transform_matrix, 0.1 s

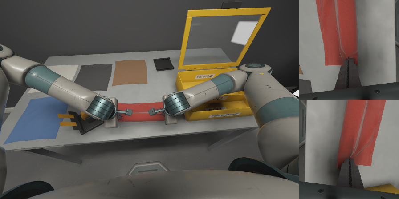R 432 -123 878, 36 0 -93, 93 0 36, 3. L 439 134 878, 35 -1 -94, -94 0 -35, 2. Base. Head -6 54. Camera 129 -7 1459, 58 -6 -82, -10 -100 0
right matrix: 0.004 0.934 0.357 0.432 1.000 -0.004 -0.002 -0.123 -0.001 0.357 -0.934 0.878; gripper: 0.003
left matrix: -0.003 -0.936 0.353 0.439 -1.000 0.001 -0.007 0.134 0.006 -0.353 -0.936 0.878; gripper: 0.002
base: 0.000 0.000 0.000
head: -0.099 0.949

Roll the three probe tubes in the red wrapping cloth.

right matrix: 0.004 0.934 0.357 0.445 1.000 -0.003 -0.003 -0.123 -0.001 0.357 -0.934 0.878; gripper: 0.002
left matrix: -0.003 -0.935 0.355 0.452 -1.000 0.000 -0.007 0.133 0.006 -0.355 -0.935 0.878; gripper: 0.000
base: -0.009 0.000 0.000
